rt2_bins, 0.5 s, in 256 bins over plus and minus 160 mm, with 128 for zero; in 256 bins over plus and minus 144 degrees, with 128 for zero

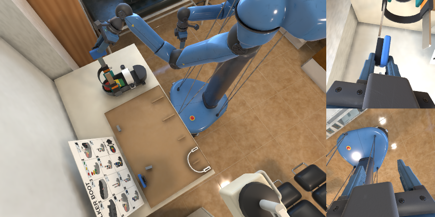R 166 -216 103, 0 0 -100, 0 -100 0, 72. L 636 -63 348, 72 18 -67, -25 97 0, 27. Base. Camera 421 591 1121, -5 -34 -94, -98 18 -1

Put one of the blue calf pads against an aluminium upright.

0 128 128 128 128 128 128 59 134 125 126 128 128 128 255 128 128 128
